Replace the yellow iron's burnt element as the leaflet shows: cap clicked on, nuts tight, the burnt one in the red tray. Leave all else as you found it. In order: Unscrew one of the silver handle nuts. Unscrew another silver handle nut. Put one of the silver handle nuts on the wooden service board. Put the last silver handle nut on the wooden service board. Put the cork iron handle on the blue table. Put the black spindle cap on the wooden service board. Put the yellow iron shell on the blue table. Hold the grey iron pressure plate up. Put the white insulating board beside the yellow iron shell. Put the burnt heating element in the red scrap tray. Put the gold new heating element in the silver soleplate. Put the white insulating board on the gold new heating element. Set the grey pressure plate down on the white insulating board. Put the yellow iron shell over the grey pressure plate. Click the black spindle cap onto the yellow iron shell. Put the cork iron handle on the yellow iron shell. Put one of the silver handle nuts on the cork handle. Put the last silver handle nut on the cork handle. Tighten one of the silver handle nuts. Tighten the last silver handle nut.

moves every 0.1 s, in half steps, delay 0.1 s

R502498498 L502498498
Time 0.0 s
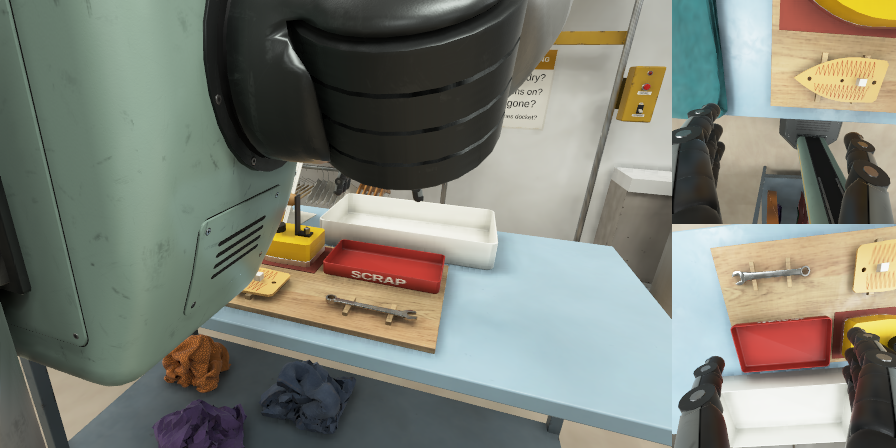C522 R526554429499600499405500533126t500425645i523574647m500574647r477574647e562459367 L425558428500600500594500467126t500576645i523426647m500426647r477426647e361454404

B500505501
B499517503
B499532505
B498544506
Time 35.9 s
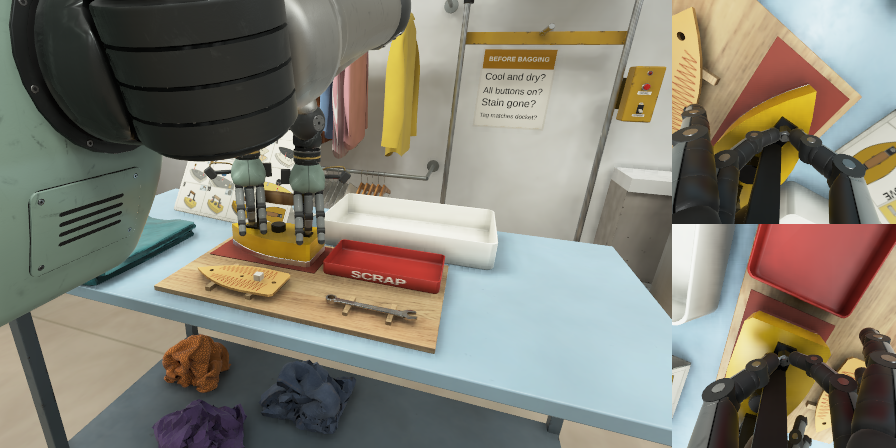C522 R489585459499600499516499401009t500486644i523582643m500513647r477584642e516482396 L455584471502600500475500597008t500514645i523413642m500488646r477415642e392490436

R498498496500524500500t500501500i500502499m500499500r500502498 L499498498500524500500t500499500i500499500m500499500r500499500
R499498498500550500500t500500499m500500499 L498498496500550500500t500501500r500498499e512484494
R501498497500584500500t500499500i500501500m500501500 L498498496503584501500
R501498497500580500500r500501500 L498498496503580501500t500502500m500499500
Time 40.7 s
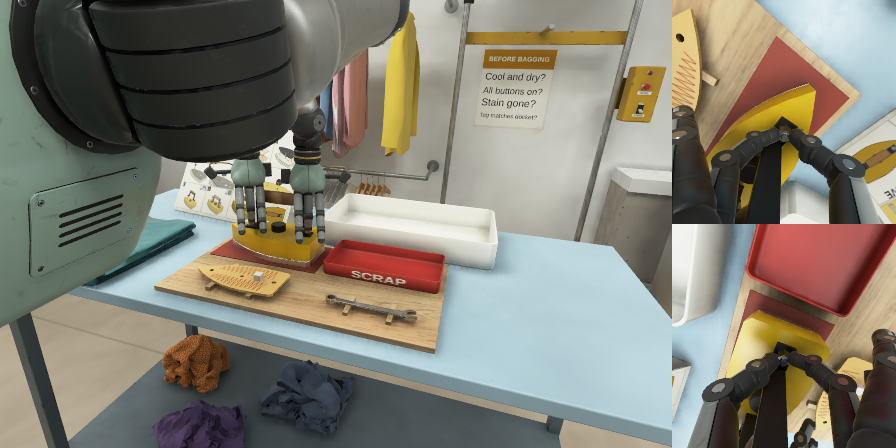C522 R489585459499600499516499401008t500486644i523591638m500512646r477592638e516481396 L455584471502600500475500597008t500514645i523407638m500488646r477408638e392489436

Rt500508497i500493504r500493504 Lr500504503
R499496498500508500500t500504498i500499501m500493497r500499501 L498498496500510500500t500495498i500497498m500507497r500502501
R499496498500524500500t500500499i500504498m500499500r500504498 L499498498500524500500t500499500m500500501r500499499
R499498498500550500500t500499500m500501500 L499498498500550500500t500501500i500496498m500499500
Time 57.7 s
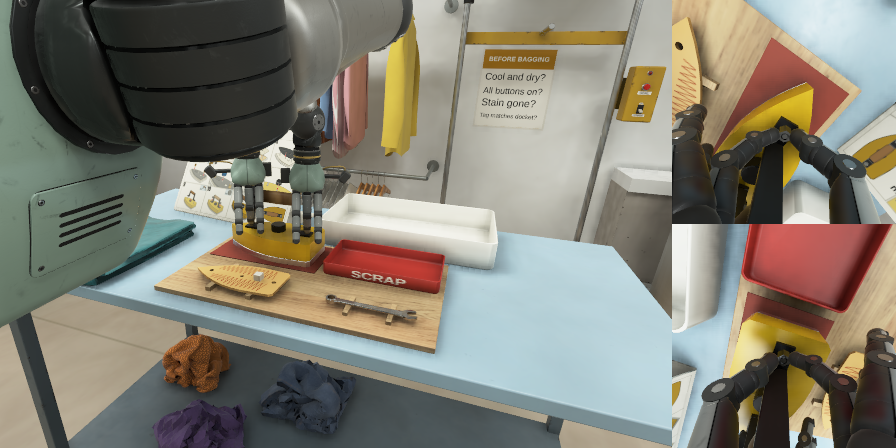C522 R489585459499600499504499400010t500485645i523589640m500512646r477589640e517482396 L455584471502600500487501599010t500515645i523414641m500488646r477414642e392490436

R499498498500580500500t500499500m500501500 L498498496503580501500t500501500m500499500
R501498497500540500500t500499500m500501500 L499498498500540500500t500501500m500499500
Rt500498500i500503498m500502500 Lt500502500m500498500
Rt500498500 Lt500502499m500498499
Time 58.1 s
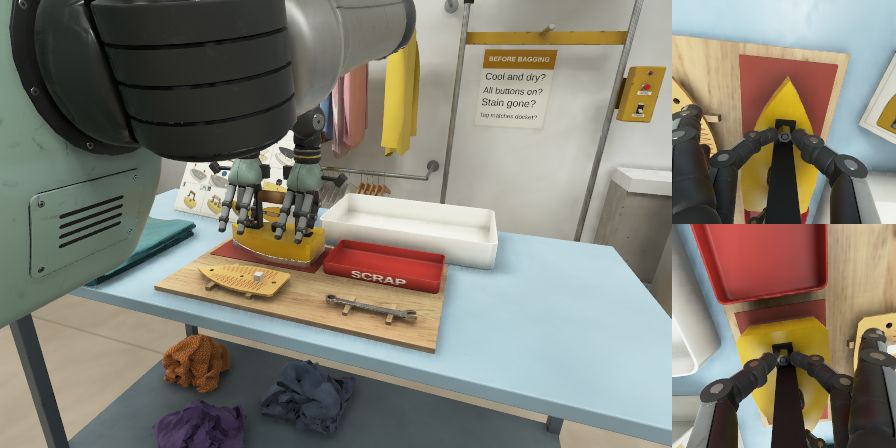C522 R489584459499600499462499408013t500483645i523587642m500514647r477589640e518485396 L455584471501600500530500596013t500517645i523412640m500486647r477413640e393485435

R499498498500500500500
Ri500504497m500502500r500504497 Li500495497m500498500r500495497
Ri500510492r500507495 Li500490493r500490493
R498500496500524500500t500504500i500515488m500496500r500513490 L499498498500526500500t500497501i500486489m500502501r500486489
R498500496499570498500t500505500i500514489m500495500 L499498498502570499500m500504501
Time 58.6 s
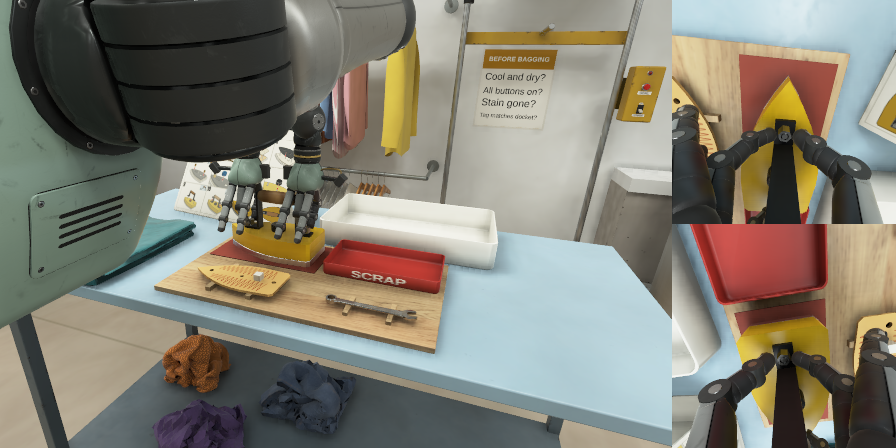C522 R489584459499600499462499408017t500481645i523589640m500516647r477592638e518485396 L455584471501600500530500595017t500519644i523408638m500484646r477408638e393485435

R501498497499580498500m500495500 L498498496502580499500
R500498496500552500500t500501500m500499500 L498498496500552500500t500495500m500505500
R498498496500508500500t500504498i500502498m500494497r500502498 L499498498500506500500t500499499m500502499
R498498496500462500500t500507497i500497502m500488495r500498501 L499498498500462500500t500495498i500502502m500508497r500501501
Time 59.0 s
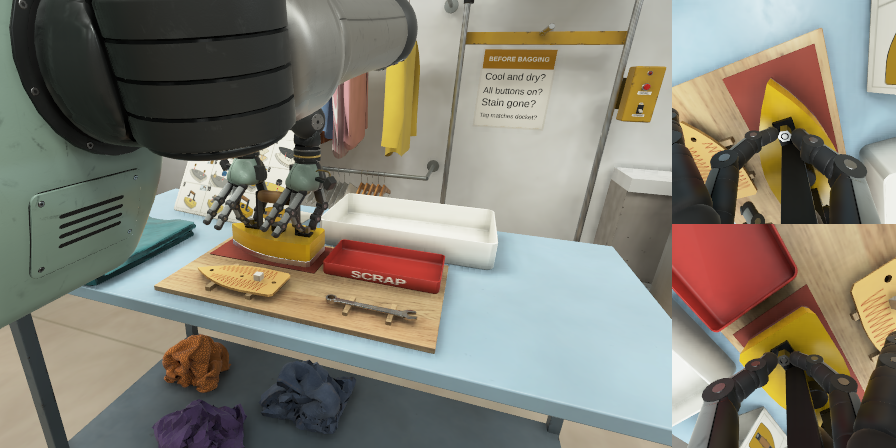C522 R489584459499600499425499434012t500484645i523602630m500514647r477601631e520489396 L455584471502600500569499573012t500516645i523398629m500487647r477398629e394482434

R499498498500430500500t500509496i500493506m500485493r500495504 L498498496500430500500t500493497i500506505m500513494r500504504
R499498498500414500500m500487494r500493505e484480504 L499498498500414500500t500491496m500516493r500506505
R499496498501404502500t500509496i500494505m500487494r500495504 L499498498500404500500i500506505m500514493r500506505
R499496498501396502500i500494505m500487495r500497502 L499498498499396498500t500491497i500506505m500514494r500506505
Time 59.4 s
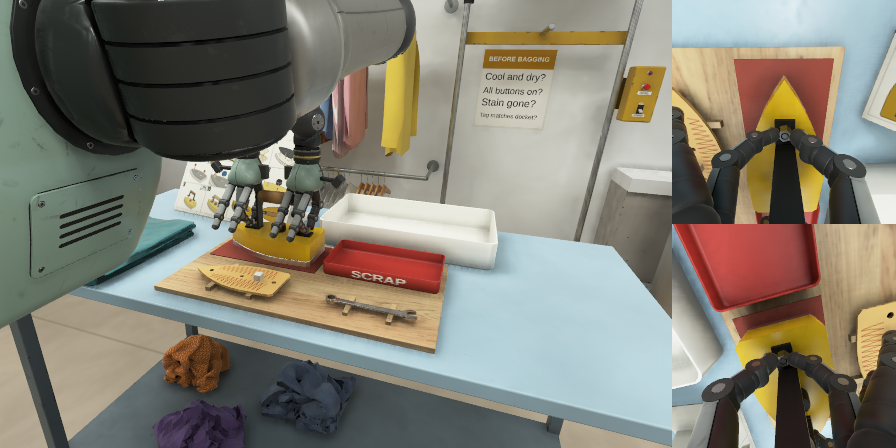C522 R489585459500600498460498408009t500485644i523598634m500511646r477594637e518486396 L455584471501600500531499595009t500515645i523402633m500488646r477400632e393486435

R499498498500414500500i500494505r500499501 L499498498499414498500t500491497i500506505r500506505
R499496498502458499500 L499498498500458500500i500507505r500507505
Rt500509497i500496502r500498501
Ri500497502m500486494r500499501
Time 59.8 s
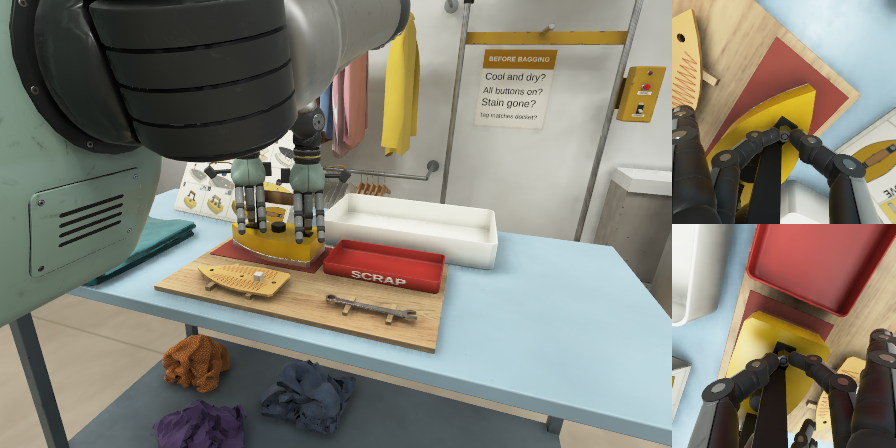C522 R489585459500600499516499401009t500486644i523590639m500512646r477590639e517482396 L455584471502600500475500597008t500514644i523408638m500488646r477407638e392490437

Ri500496502r500499501 L498498496i500504502r500504503
Ri500495503r500498501 Li500504502r500505503
Ri500497502r500499500 Li500504502
R498498496500508500500t500504498i500501500m500493497 L498498496500508500500t500496498i500501500m500507497r500501500
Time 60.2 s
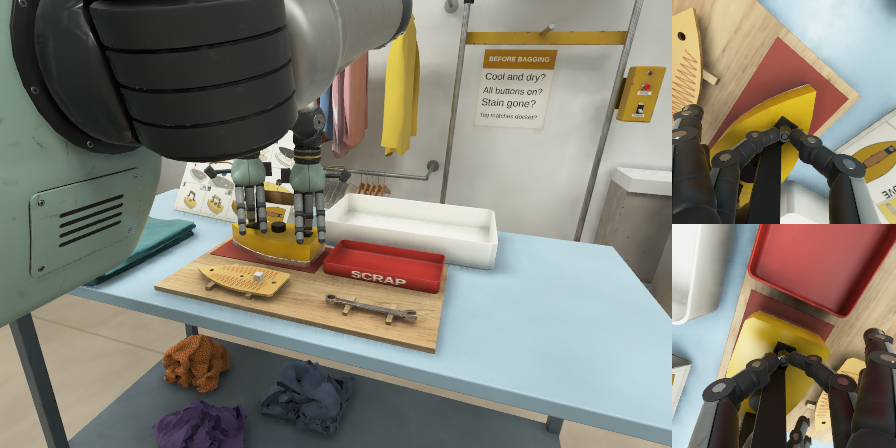C522 R489585459499600499516499401008t500486645i523586642m500512646r477589640e517482396 L455584471501600500474500597008t500515645i523414641m500488646r477413641e392490437

R498498496500524500500t500499500i500503498m500499500r500504497 L498498496500524500500t500500499i500497499m500501500r500496497
R498498496500550500500m500501500r500505497 L498498496500552500500t500501500m500499500e512482494
R499498498500582500500t500499500i500502499r500505497e500520504 L499498498500582500500r500497498
R499498498500578500500t500499500i500501499m500501500r500505497 L499498498501578502500t500501500m500499500
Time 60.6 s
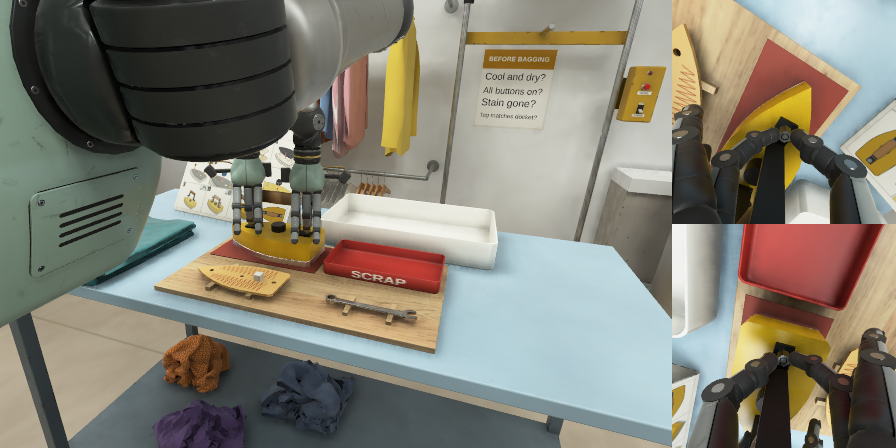C522 R489585459499600499497499400011t500484645i523586642m500513647r477584643e518483396 L455584471502600500494500600010t500516645i523412640m500488647r477413640e392488436

R499498498500540500500t500499500i500501499m500501500 L499498498502540499500t500501500i500499499m500499500
R498498496500512500500t500498500i500502499m500502500 Lt500503500m500497500
Rt500498499i500501499m500502499 L496498497500502500500i500498498
Ri500501499 Lt500501500m500498499
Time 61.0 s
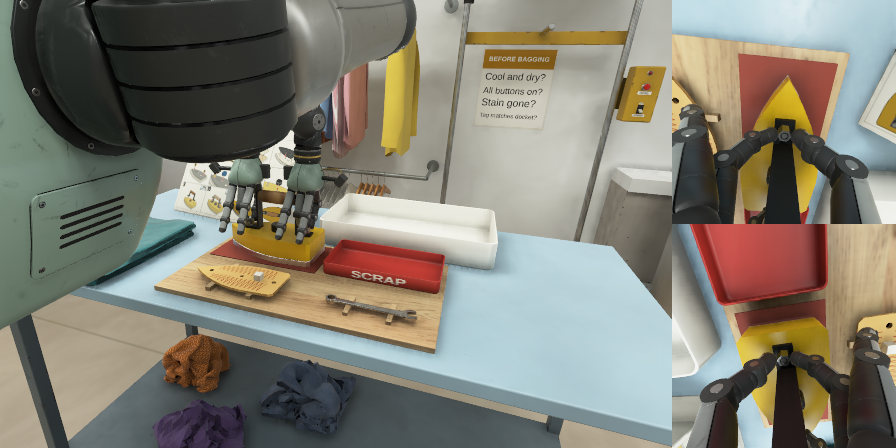C522 R489584459499600499461499408014t500483645i523582644m500515647r477589640e518485396 L455584471502600500530499595014t500517645i523413641m500486647r477412640e393485435

Rt500499500i500502499 Li500495497m500499500r500494496
R501498497500524500500t500503501i500521485m500497501r500514489 L499498498500524500500t500496500i500483487m500504500r500486489
R499498498500568500500m500497501 L499498498502568499500t500495500
R499500498499580498500t500504500m500496500 L499498498502580499500m500505500
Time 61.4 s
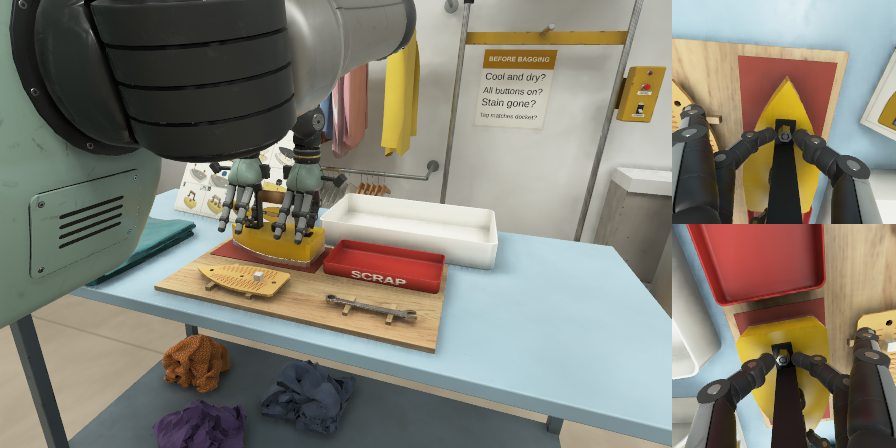C522 R489584459499600499460499409017t500481644i523581645m500516646r477589640e519486396 L455584471501600500532500595017t500519645i523413641m500484646r477409638e393485435

R500500496499554498500t500505500m500495500 L498498496500552500500t500499500m500501500
R499498498500508500500t500501500m500499500 L498498496500506500500t500497499i500499499m500506498r500500501
R499498498500460500500t500504499i500501499m500494498r500499500 L498498496500462500500t500494497i500503503m500511495r500503502
R498498496500428500500t500507497i500498502m500488495r500497503 L499498498500430500500t500491496i500507506m500515493r500506505
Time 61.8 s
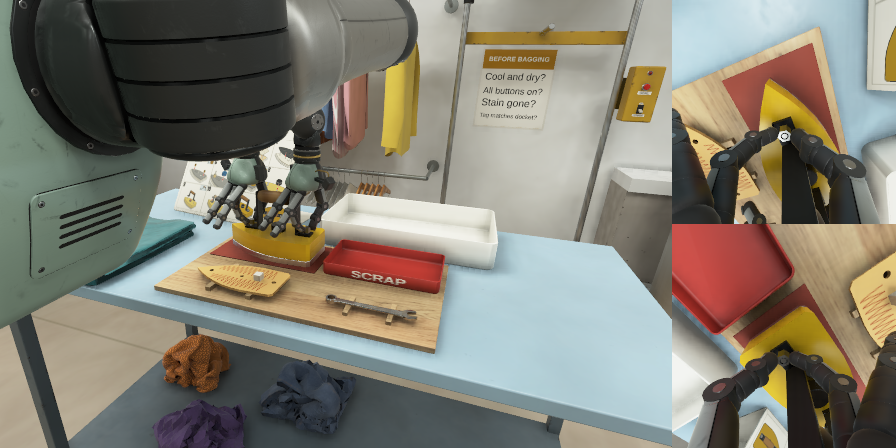C522 R489584459499600499426499433011t500484645i523601630m500513647r477602629e519489396 L455583471502600500567499574012t500516645i523398630m500487647r477398629e394482434

R499498498500414500500t500510496i500494505m500484493r500494505e486480503 L499498498500414500500i500508507m500513494r500506505
R499498498501404502500i500492506m500486494r500494505 L499498498499402498500t500490496i500508506m500513494r500506505
R499496498501396502500t500510496i500492506m500485494r500494505 L499498498499396498500i500507505m500513495r500506505
R499496498500416500500i500494505r500494505 L499498498498416501500i500505504r500507505
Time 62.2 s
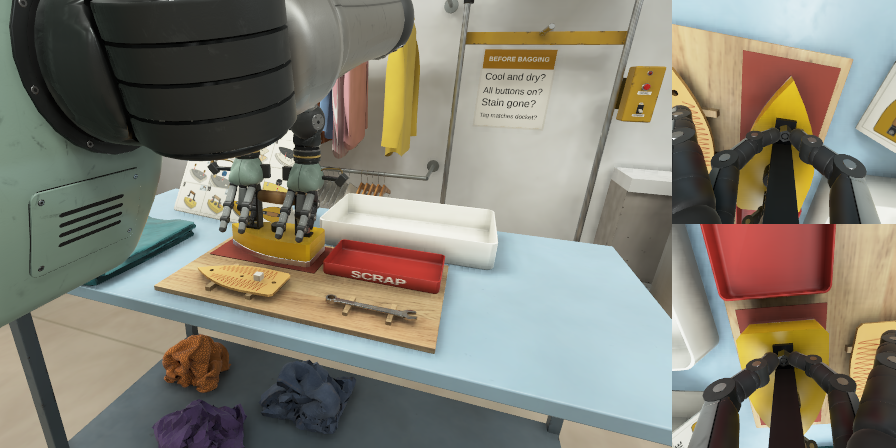C522 R489585459499600499478498402009t500486645i523596635m500512646r477598634e518484396 L455584471502600500513500599009t500515644i523406636m500488646r477404634e392487436

R499496498500458500500i500493504r500493505 L499498498498458501500i500506504r500507504
L498498496i500504502r500507504
Ri500498501 Lt500493497i500501501m500511495r500507504
R498498496502500499500 Lt500495499m500507498r500507504
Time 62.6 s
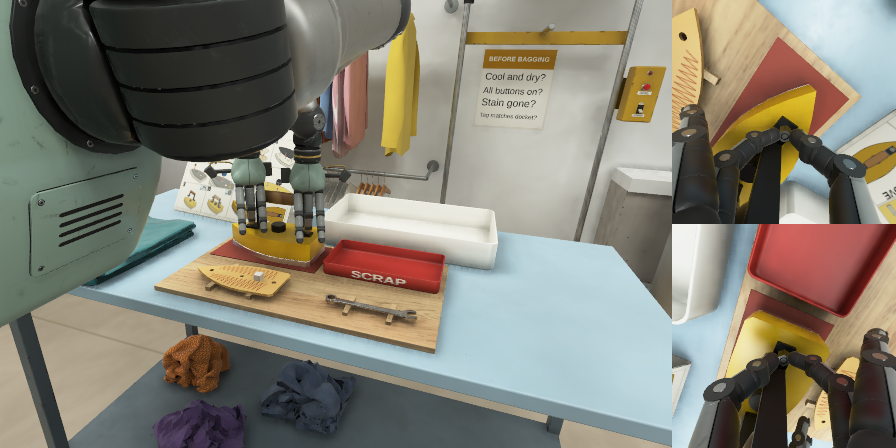C522 R489584459499600498517499401008t500486645i523586642m500512647r477589640e516482396 L455584471501600500474501597008t500515644i523414642m500488646r477412640e392490436

Lt500496499i500494496m500505498r500505503
R499498498500500500500 Li500494496r500501501
R499498498 Li500494496r500498499
Lr500497498
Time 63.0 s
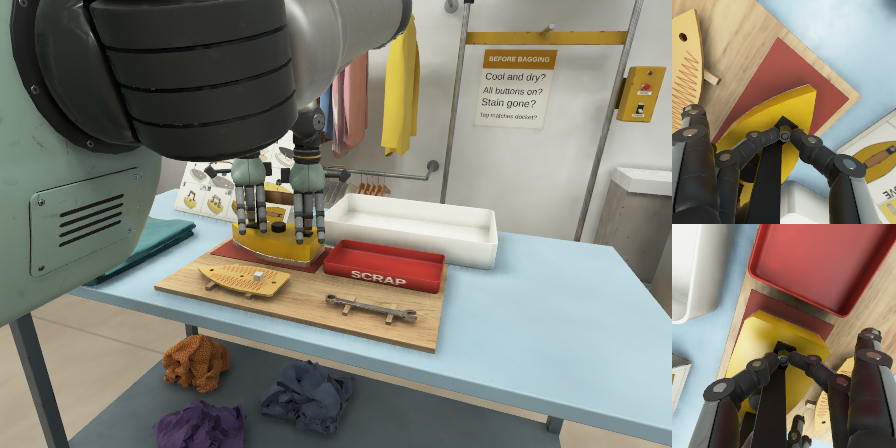C522 R489585459499600499517499401008t500486645i523584643m500512647r477585642e517482396 L455584471501600500475501597009t500515645i523413641m500488646r477418643e392490436

R498498496500508500500t500505498i500502499m500492497r500502499 L499498498502508499500t500498499i500498499m500503499r500499499
R498498496500524500500t500501500i500501500m500499500r500501500 L499498498502522499500t500501500i500503502m500501500r500502501
R499498498500550500500t500499500m500501500 L496498497500550500500m500499500r500502501
R499498498502584499500e504520503 L496498497501584502500t500501500e514478493
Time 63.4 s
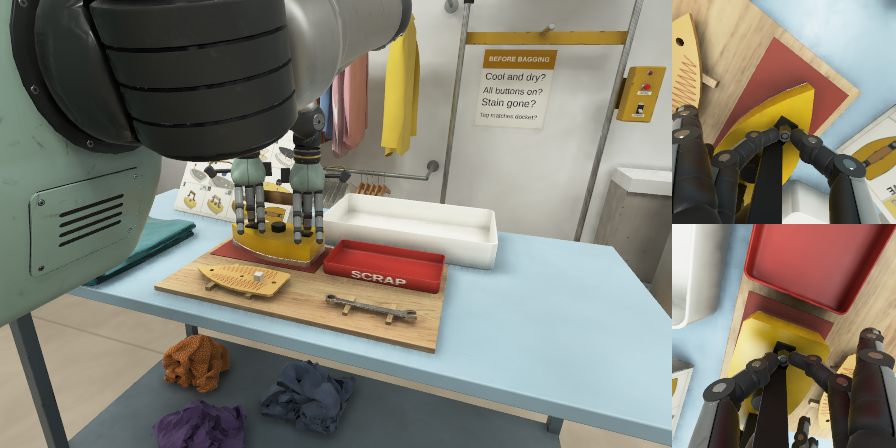C522 R489585459499600499509499400009t500485645i523585643m500512647r477586642e517482396 L455584471502600500482500598010t500516645i523410639m500488646r477416642e392489436

R501498497500580500500t500499500i500499500m500501500r500499500 L499498498501580502500t500501500m500499500
R498498496500540500500t500499500i500501500m500501500r500500501 L501498497500540500500t500502500m500499500
Rt500496499i500502499m500504499r500502499 Lt500503500m500498500
Rt500496499i500504498m500504499r500501499
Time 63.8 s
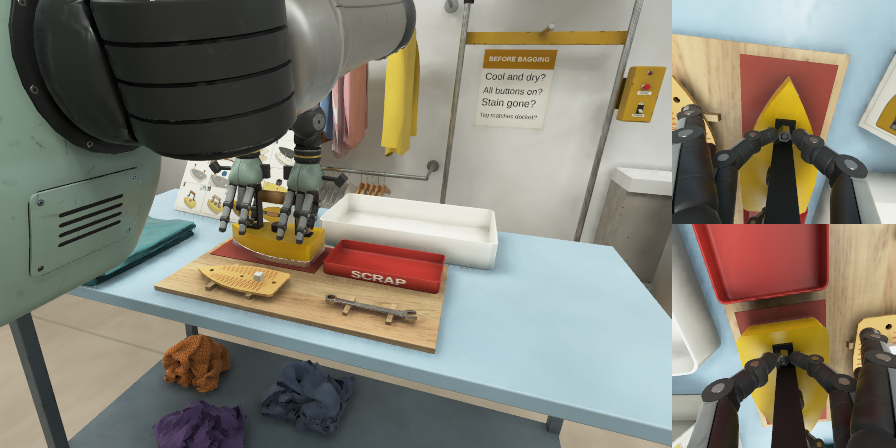C522 R489584459499600499462499407013t500483645i523584643m500514647r477585642e518485396 L455584471501600500529500596014t500517645i523412641m500486647r477418643e394486435

R499498498500500500500r500502499 Lt500501500r500499500
R501498497500526500500t500504500i500516488m500495500r500516487 L498498496502526499500t500495500i500485488m500504500r500480486
R500498496500570500500t500504500m500496500 L498498496502570499500m500505500r500480486
R498498496499578498500m500496500 L499496498500578500500t500494500m500505500
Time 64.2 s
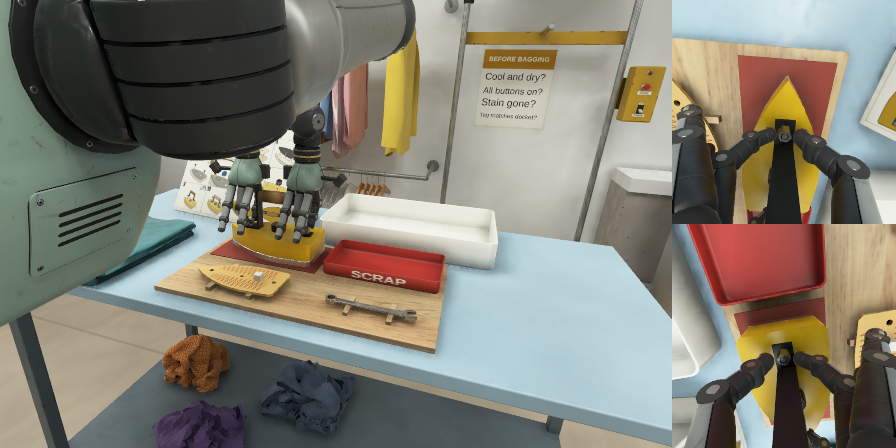C522 R489584459499600499460499409020t500480645i523588641m500518646r477585643e519486396 L455584471501600500532500595017t500519645i523412641m500485647r477417643e393485435

R499500498499552498500t500504500m500495500 L499498498500554500500t500498499m500502499
R499498498500508500500t500499500 L499498498500508500500t500496498i500501500m500507497r500499500
R498498496500462500500t500501500m500499500 L498498496500460500500t500493496i500506505m500513494r500504504
R499498498500430500500t500504499i500501499m500494497r500504497 L499498498500430500500t500491496m500515493r500506505
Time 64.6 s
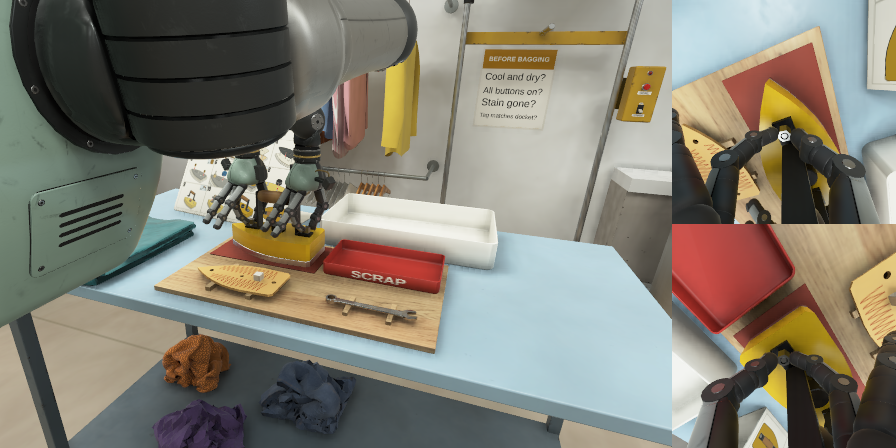C522 R489584459499600499426498432011t500484645i523601631m500513647r477598633e519489396 L455584471501600500567499574011t500516645i523398630m500487647r477398629e394483434

R499498498501414502500t500508497i500498502m500489495r500501500e486478503 L499498498500416500500i500506505r500506505
R499498498501404502500t500510496i500494505m500486493r500496503 L499498498500404500500t500491497i500506505m500514494r500506505
R499498498502396499500i500492506r500493506 L499496498500394500500i500507505r500507505
R499498498502414499500t500509497i500492506m500486494r500493505 L499496498500414500500i500507504
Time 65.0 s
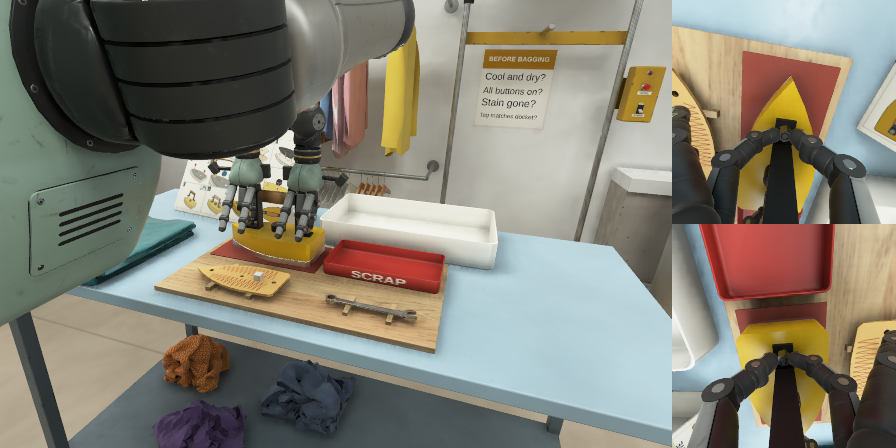C522 R489584459499600499477498403009t500485645i523599633m500512646r477598633e518484396 L455584471501600500514500599009t500515644i523405635m500489646r477404635e393487436

R499496498500458500500t500509497i500494504r500496503 L496498497500458500500i500507504r500506504
Ri500494504r500497502 Li500507504r500506504
Ri500494504r500496503 Li500507504r500506504
Ri500494503r500497502 Li500507504
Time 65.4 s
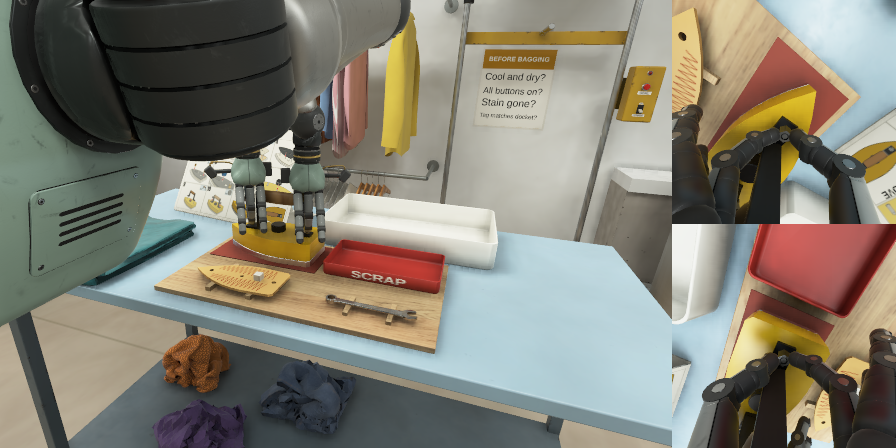C522 R489585459500600499517499401009t500486644i523590639m500512646r477591639e516481396 L455584471501600500474500597008t500515645i523413640m500488646r477411640e392490437

R498496496500508500500t500504498i500499501m500493497r500499500 L498498496500510500500t500495498i500501501m500507497r500501500e507494496
R498496496500524500500t500499500i500504498m500499500r500502499 L499496498500524500500t500499500i500496498m500501500r500497498
R498498496500552500500m500501500 L499496498500550500500t500501500i500495497m500499500
R501498497500584500500 L498498496500584500500
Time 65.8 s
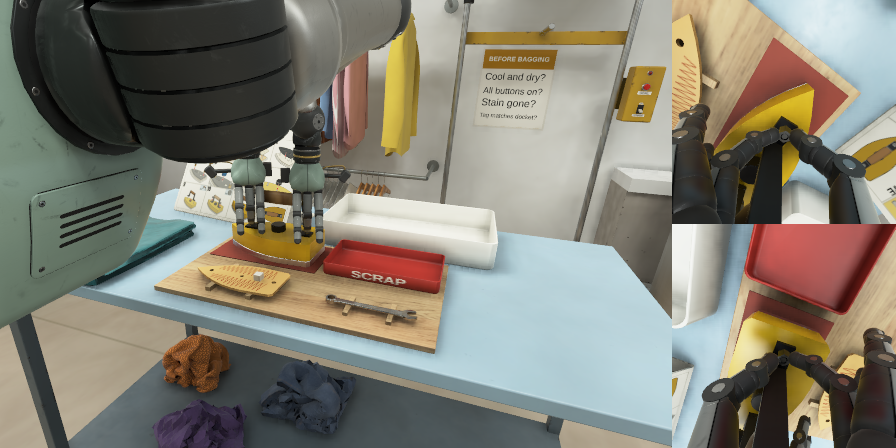C522 R489584459499600499509499400010t500485645i523588641m500512646r477586642e517482396 L455584471501600500482500598009t500515645i523417643m500488646r477415642e392489436

R501498497500578500500t500499500m500501500 L498498496502580499500t500502500m500499500
R501500497500542500500t500499500m500501500 L499498498502542499500
R498500496t500498500m500502500 Lt500503499m500498499
Rm500502499 L498498496500500500500m500498499
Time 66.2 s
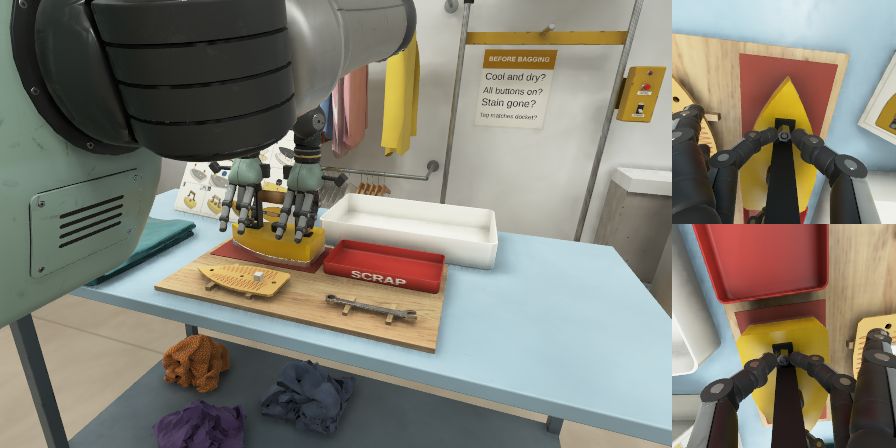C522 R489584459499600499462498408013t500483645i523589640m500514647r477589640e519486396 L455583471502600500530499596013t500517645i523414641m500486647r477412641e393486435

Rt500498500 Lt500501500
R499498498500524500500t500503500i500513489m500496500r500514489 L499498498500524500500t500496500i500484488m500503500r500485489
R499498498501570497500t500505500m500497501e497512504 L497498499500570500500t500496501m500503501
R499498498499580498500m500497501 L499498498500580500500t500496500i500486490
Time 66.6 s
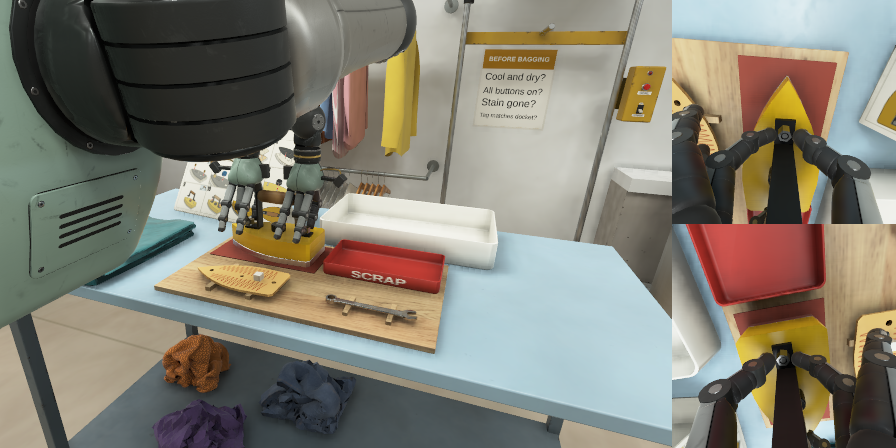C522 R489584459499600499455498411016t500482645i523591639m500515646r477591639e519487396 L455584471501600500537499593016t500518645i523411639m500485646r477410639e393485435

R498498496500554500500t500501500m500499500 L498498496502554499500t500499500m500501500
R498498496500508500500t500503498i500505496m500493497r500501499 L498500496502508499500t500497498i500500501m500506497r500500499
R498498496500460500500t500507497i500501499m500488495r500497503 L499498498500460500500t500493497i500505504m500511495r500504504
R499498498500430500500t500509496i500497502m500486494r500493506 L499498498500428500500t500491496i500507506m500513494r500506505
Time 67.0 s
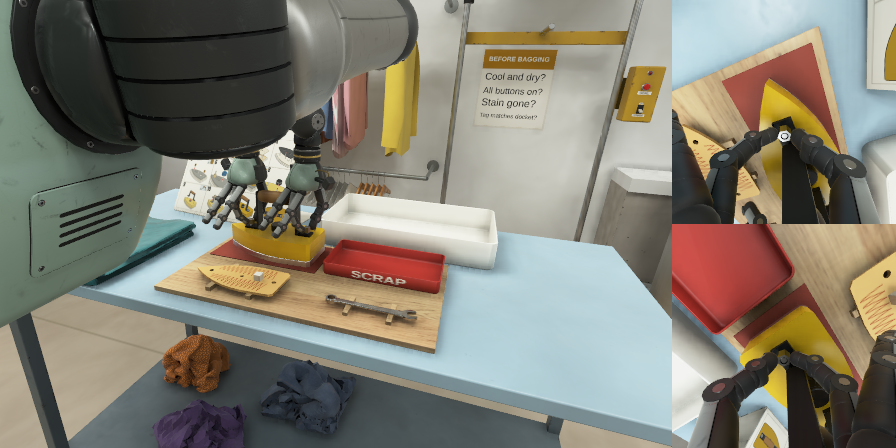C522 R489584459499600499426499433011t500484645i523598633m500513647r477602630e519488396 L455584471502600500568499574011t500516645i523397629m500487646r477398630e394483435

R499498498500414500500i500493505 L499498498500414500500i500506505m500512495r500506505
R499496498501404502500t500509496i500494505m500487494r500494505 L499498498500404500500t500492497i500506505m500513495r500506505e502522504
R499496498501396502500i500493505r500493505 L499496498497396499500i500506505r500506505
R499496498500416500500t500509497i500493504r500494505 L498496496497416499500i500507505r500507505
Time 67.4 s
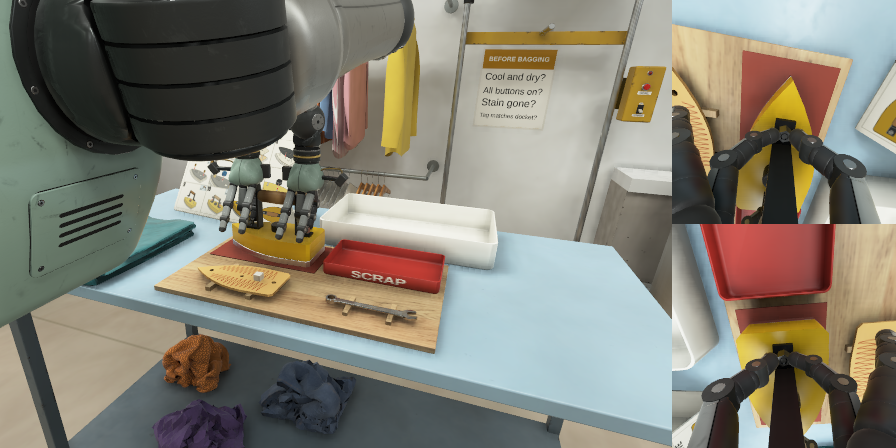C522 R489584459499600498478498403009t500485644i523594636m500512646r477596635e518484396 L455584471501600500513499599009t500514644i523404635m500488646r477405635e393487436

R499496498500458500500i500495503 L498498496500458500500m500512495
Ri500495503m500487495r500496502
Ri500493504r500498501 Lr500503502
R498498496502500499500 Lr500504502
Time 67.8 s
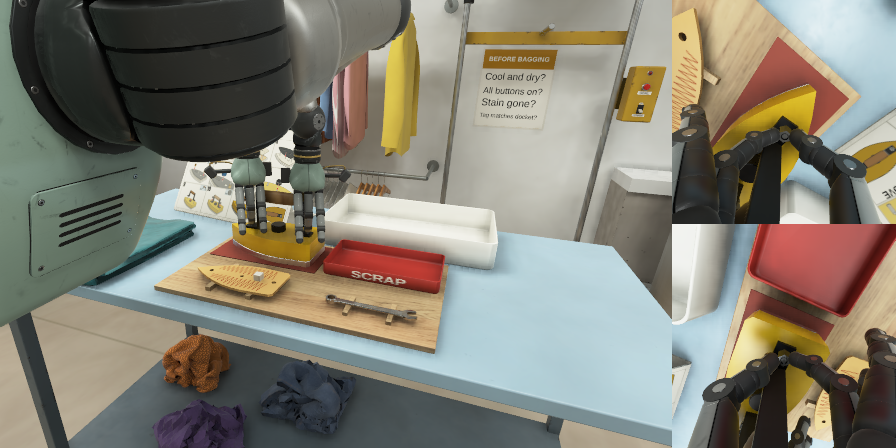C522 R489584459499600498516499401009t500486644i523587641m500512646r477589640e517482396 L455584471501600500475500597009t500515644i523413642m500488646r477412640e392490436

hold
hold
R498498496500516500500t500504498m500493497r500502499 L499496498500516500500t500496499i500498499m500506498r500499500
R498496496500536500500t500501500i500501499m500500501r500501500 L496496497500536500500t500499500i500499500m500501500r500498499
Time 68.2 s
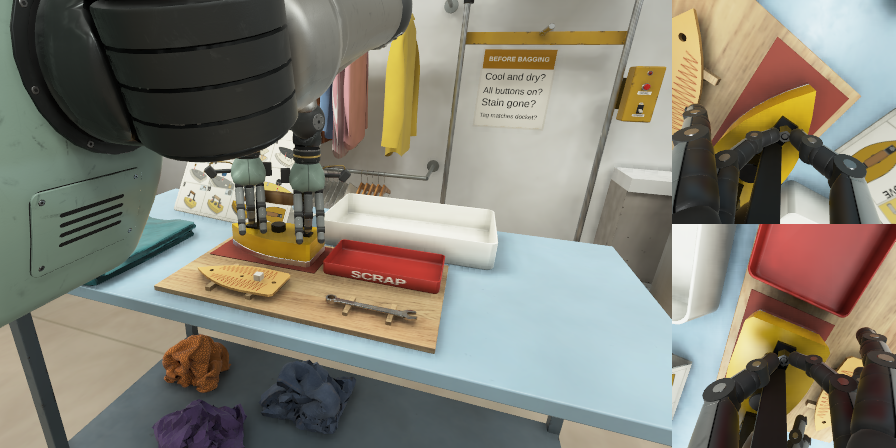C522 R489584459500600499516499401009t500486645i523581644m500512646r477585643e517482396 L455584471501600500475500597009t500515644i523414642m500488646r477416642e392490436

R498498496500568500500t500499500m500501500 L496498497502566499500t500501500m500499500
R499498498500588500500m500501500e502520504 L498498496502588499500
R501498497500562500500t500499499m500501499 L499498498501562502500t500501500m500499500
R501498497500524500500t500499500i500502499m500502500 L499498498500524500500t500501500i500498499m500499500r500499499
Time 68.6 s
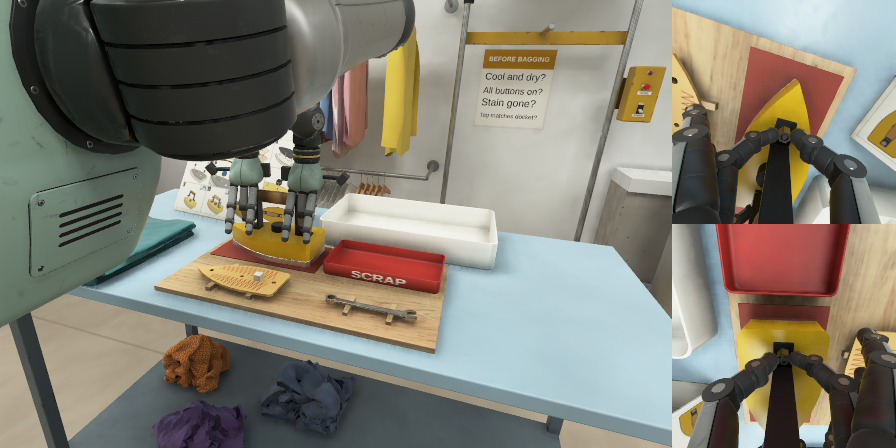C522 R489584459499600499472499404012t500484645i523582643m500514647r477585643e518485396 L455583471502600500519500598012t500516645i523415642m500487646r477417644e392487436

Rt500498500i500503499m500503500r500501499 Lt500502499m500498499
Rt500498500m500502500 L498498496500500500500r500497498
R496498497500508500500t500501500i500519486m500498500r500515489 L498498496500508500500t500499500i500486489m500501500r500477484
R498498496500546500500t500505500i500518487m500495500r500517487 L499498498500546500500t500497501i500484488m500503501
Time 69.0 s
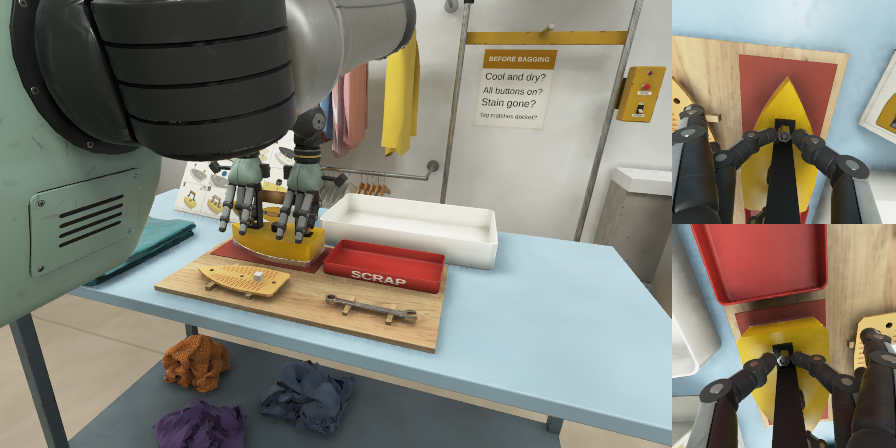C522 R489584459499600499462499408016t500483645i523585642m500516647r477585642e518485396 L455583471501600500530500595015t500518644i523413641m500485646r477421646e393486436

R499498498499582498500t500505500 L499498498503582501500m500502501
R501498497499570498500t500499500m500495500 L499498498503570501500t500501500m500504500e513480491
R500500496500532500500t500502499i500501499m500495498 L498498496500532500500t500499499m500503499
R500498496500484500500t500506497i500497503m500490495r500497503 L498498496500482500500t500495498i500502502m500508497r500499499
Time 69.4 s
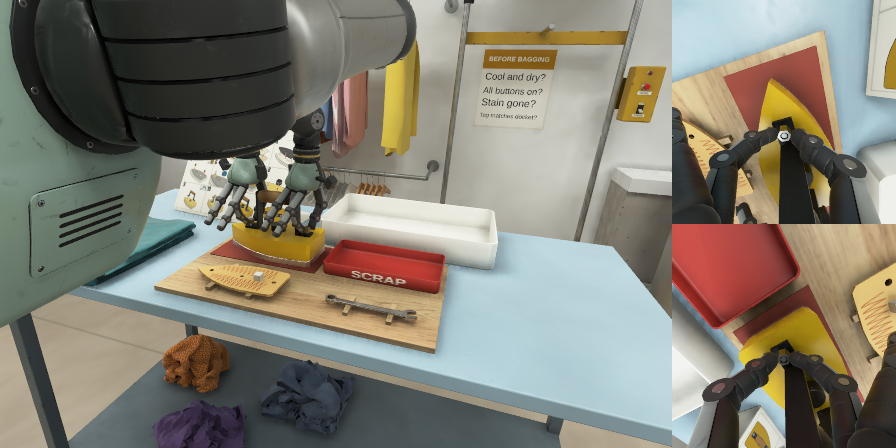C522 R489584459499600499427499432012t500484645i523602630m500513647r477601630e519488396 L455583471501600500567499574012t500516645i523398630m500486647r477400631e394483434

R499498498500444500500t500509496i500494505m500488494r500494505 L499498498499442498500t500491496i500506505m500513494r500504503
R499498498500420500500i500494505 L499500498499420498500t500491496m500513494r500507506
R499498498501408502500t500509497i500494505m500488495r500494505 L499498498500410500500t500491497i500506505m500513495r500507506
R499496498501398502500i500494505r500494505 L499498498498400501500i500506505m500513495r500505504
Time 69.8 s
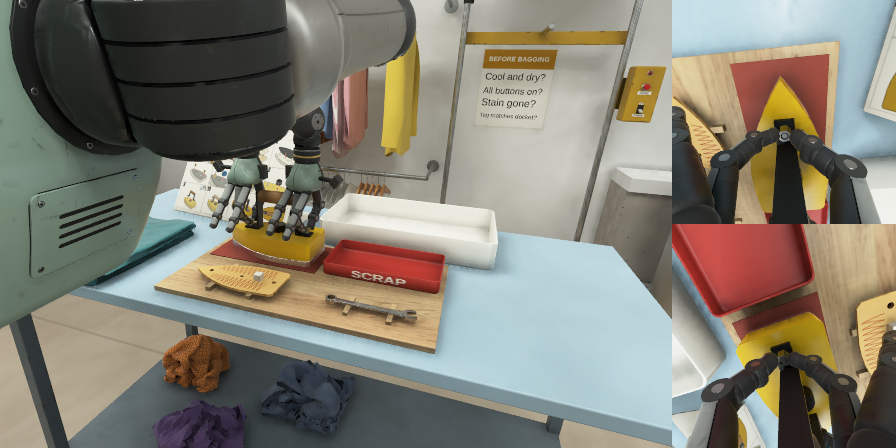C522 R489584459499600498452498412009t500485644i523598634m500512646r477597634e518487396 L455584471502600500539499592009t500515644i523402633m500488646r477404635e393485435

R499496498500400500500i500493505r500493505e480470501 L499498498497400499500i500507505r500504503
R499498498502436499500r500493505 L499498498500434500500
R499496498500476500500 Li500504503r500502501
Ri500496502r500495503 Lt500493498i500504503m500511496
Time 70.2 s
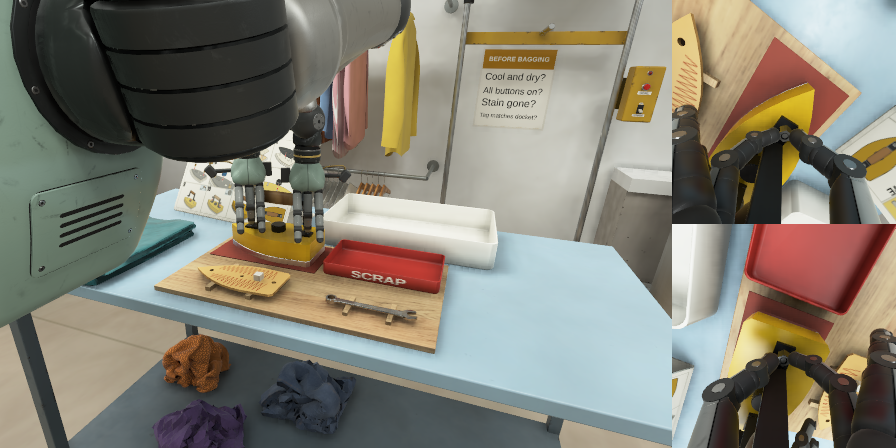C522 R489584459500600499515499401009t500485644i523590639m500512646r477590639e516481396 L455584471501600500476501597009t500515644i523410639m500488646r477410639e392490436

Ri500495503r500497502 L498498496500500500500t500496499m500506498
Lt500497499i500499499m500505498r500501500
Ri500495503r500498501 Li500496497
R498498496502502499500t500506497i500497501m500490496r500499500 L499498498500504500500t500498499i500496498m500504499
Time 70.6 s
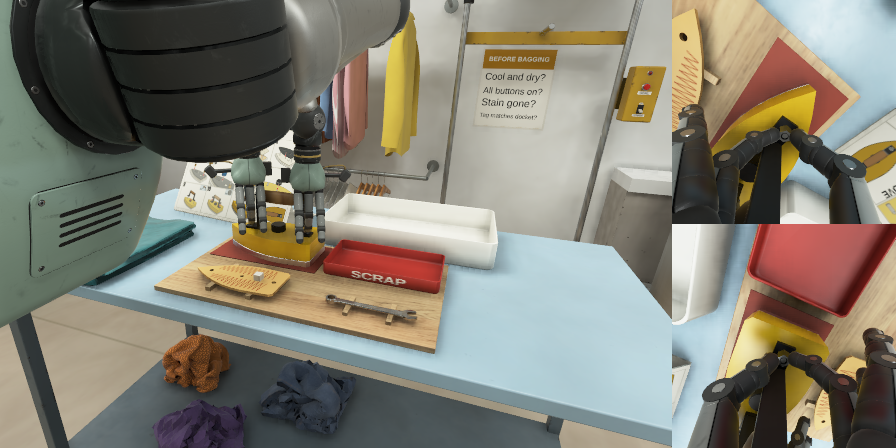C522 R489584459499600498516498401009t500485645i523586642m500512646r477586642e516481396 L455583471501600500474500597009t500515645i523413641m500488646r477412640e392490436

R498498496502516499500t500502499i500501500m500497499 L499498498500516500500t500499500i500499499m500502500r500499500
R499496498500534500500t500499500i500503498m500501500r500502499 L496498497502534499500t500501500i500501500m500499500
R499498498500566500500 L496498497502568499500
R498498496500588500500t500499500i500502499m500501500 L496498497500588500500t500501500i500503502e514478493
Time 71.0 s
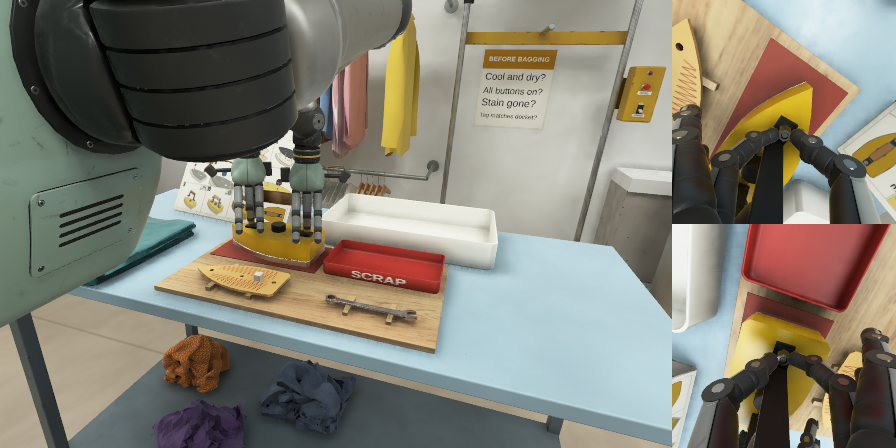C522 R489584459499600499504499400010t500485645i523586642m500513646r477585642e517482396 L455583471501600500487500599011t500516645i523412640m500487647r477411640e392489436

R500500496500564500500t500498500i500502499 L499498498500562500500t500501500i500503502m500499500
R501500497t500497500m500502500 L501498497t500502500m500498500
Ri500503498 Lt500502500i500501501
Ri500503498 L498498496500500500500
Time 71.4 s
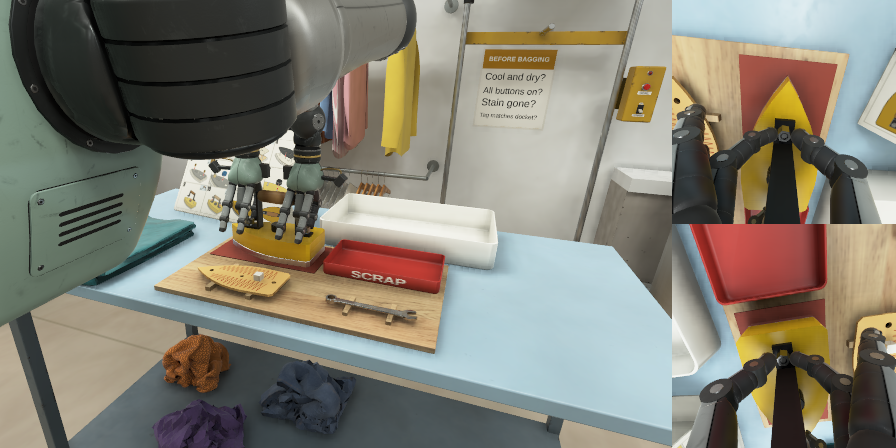C522 R489584459499600499462499408013t500483645i523585643m500514646r477587641e518485396 L455583471502600500530500595014t500517645i523414642m500486647r477411640e393486436

Rt500500499i500504497m500501500r500503498 Li500494496m500499500r500496497
R498498496500508500500t500501500i500517487m500498500r500516488 L499498498500508500500t500498500i500483487m500502500r500486489
R498498496500546500500t500504500m500495500 L499498498501546502500t500495500m500505500
R501498497500582500500 L499498498503582501500
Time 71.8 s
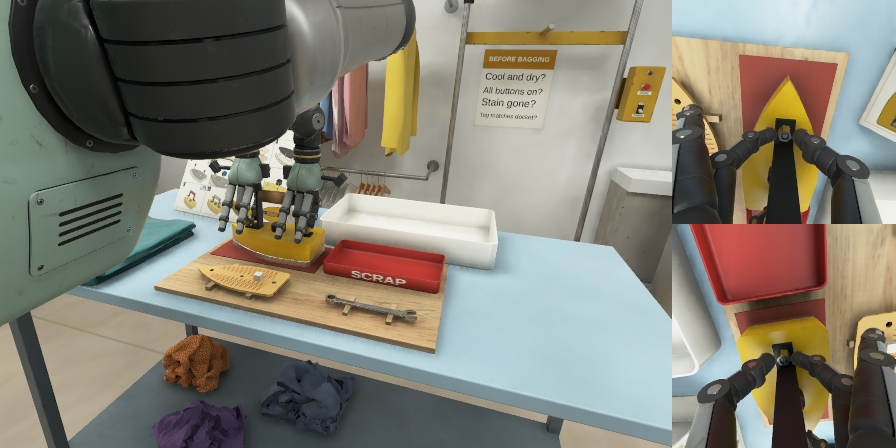C522 R489584459499600499460499408016t500482644i523588640m500515646r477591639e518485396 L455583471502600500532500595016t500518645i523410639m500485647r477408638e393485435

R501498497500570500500t500504500m500495500e497514504 L499498498502570499500t500499500m500505500
R501498497499532498500t500501500i500502498m500497499 L498500496500530500500t500498499i500499499m500505498r500499499
R497498499500482500500t500503498i500499501m500491496r500499501 L497498499500482500500t500494497i500502502m500510495r500502502
R499500498500444500500t500507497i500495504m500486493r500495504 L499498498499444498500t500490496i500506505m500514493r500506505
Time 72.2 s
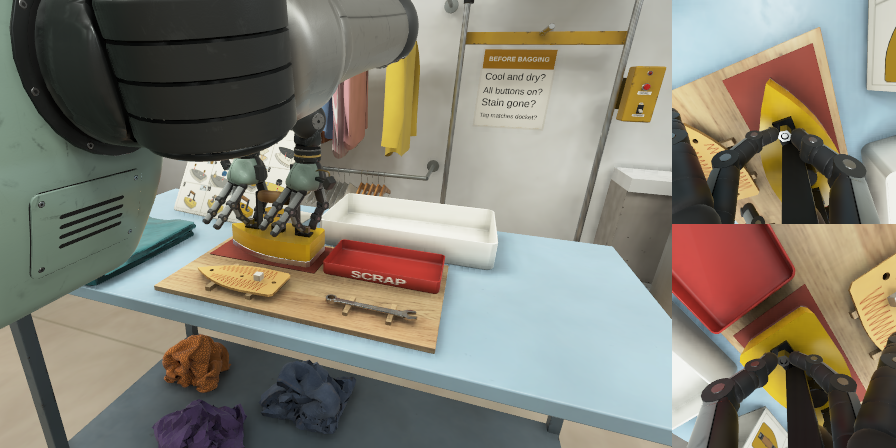C522 R489584459499600499425498434011t500484645i523602630m500513647r477602630e519488396 L455583471501600500569499573011t500516645i523398630m500487647r477398630e394483434

R499498498502422499500t500508496i500494505m500486493r500493506 L499498498499420498500i500506505r500507505
R499498498500410500500t500508497i500494505m500486494r500493505e485476501 L499498498500410500500t500490496i500507505r500507505
R499496498501398502500t500508497i500494505r500494505 L499498498500400500500i500506505r500506505
R499496498501398502500i500494505r500494505 L499498498500398500500i500507505r500507504
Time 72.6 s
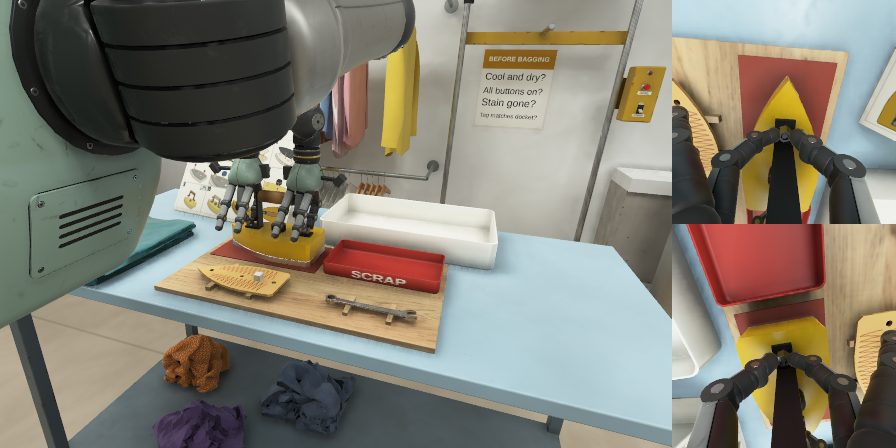C522 R489584459499600499468499405009t500485644i523597634m500511646r477597634e518484396 L455583471502600500523500597009t500515645i523404635m500489646r477405635e392487436

R499496498500436500500i500493505r500493504 L499496498500436500500i500507504m500514494r500507504
R499496498500476500500r500495504 L496498497500476500500t500491497i500506504r500504503
Rr500496503 Li500506503e508498498
Ri500497502r500494503 Li500507504r500497498
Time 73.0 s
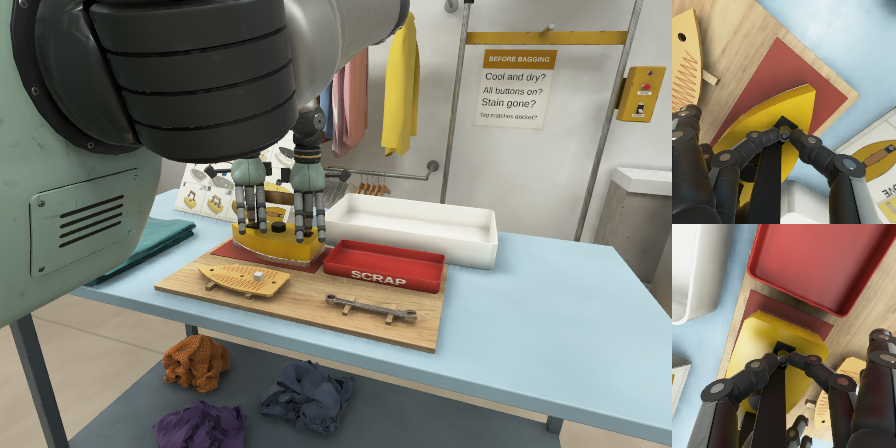C522 R489584459499600498517499401009t500485644i523590639m500511646r477589640e516480396 L455584471501600500474500597008t500515644i523412640m500488646r477414642e392491437

Ri500497502r500497502 Li500505503
R499498498500504500500t500506498i500498501m500490496r500501500 L499498498500504500500t500493497m500510496
R499498498500516500500t500502500i500501500m500496499 L499496498500516500500t500498499i500498499m500504499
R498496496502534499500t500499500m500501500 L498496496500534500500t500501500i500497498m500499500r500501500
